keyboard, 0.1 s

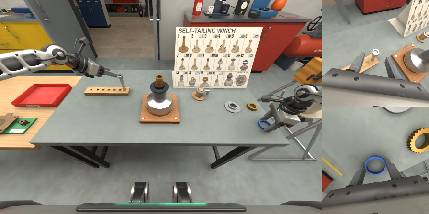R 512 456 271, 0 100 0, 34 0 94, 57. L -254 303 482, 48 67 57, 76 0 -65, 58. Base. Head 0 50. Camera 470, 0 77 64, 100 0 0

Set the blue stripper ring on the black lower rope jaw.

R> r9 x10
